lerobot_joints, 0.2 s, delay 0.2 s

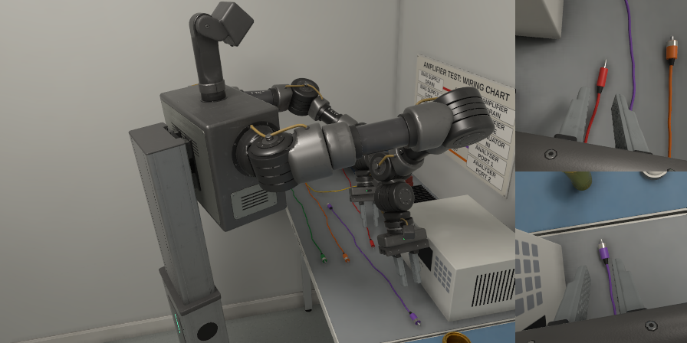R joints 102 28 -143 129 -72 -9 111, 343 -388 106, -13 -45 -88, -96 28 0, 26. L joints 85 -4 -118 74 -39 20 -125, 475 -100 62, -23 -41 -88, -87 49 0, 26. Torso joints 837. Base. Camera -292 -930 836, 38 81 -45, 88 -47 -11
{"right_j1.pos": 102.3, "right_j2.pos": 28.4, "right_j3.pos": -142.7, "right_j4.pos": 129.4, "right_j5.pos": -72.5, "right_j6.pos": -9.2, "right_j7.pos": 111.3, "right_grip.pos": 23, "left_j1.pos": 85.2, "left_j2.pos": -3.8, "left_j3.pos": -118.3, "left_j4.pos": 74.3, "left_j5.pos": -39.3, "left_j6.pos": 19.7, "left_j7.pos": -124.9, "left_grip.pos": 23, "t1.pos": 837.2, "forward.pos": 0.0, "left.pos": 0.0, "turn_left.pos": 0.0}

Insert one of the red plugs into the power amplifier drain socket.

{"right_j1.pos": 102.3, "right_j2.pos": 28.3, "right_j3.pos": -142.7, "right_j4.pos": 129.4, "right_j5.pos": -72.5, "right_j6.pos": -9.2, "right_j7.pos": 111.4, "right_grip.pos": 23, "left_j1.pos": 80.2, "left_j2.pos": -7.9, "left_j3.pos": -120.4, "left_j4.pos": 68.9, "left_j5.pos": -37.2, "left_j6.pos": 18.2, "left_j7.pos": -126.5, "left_grip.pos": 23, "t1.pos": 837.2, "forward.pos": -0.1, "left.pos": 0.0, "turn_left.pos": 0.0}
